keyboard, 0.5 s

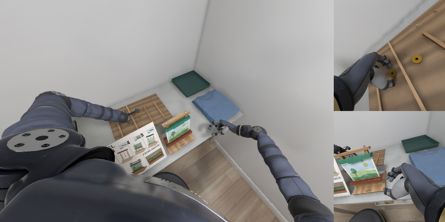R 283 642 297, -74 65 -18, -23 0 97, 25, tips 16 27 124, 23 68 126, 7 67 125, -10 40 66, -22 39 60. L -313 771 453, 0 100 0, 52 0 -86, 39, tips 15 -20 124, 24 -74 126, 6 -74 126, -10 -40 66, -22 -39 60. Base. Head 22 55. Camera 1586, 0 82 57, 100 0 0

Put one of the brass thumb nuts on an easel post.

R> x1 L> d1 f11 w1 x32 thumb 1 -16 -2 index -1 13 -1 middle 0 12 -2 ring 0 0 -2 little 1 -1 -2
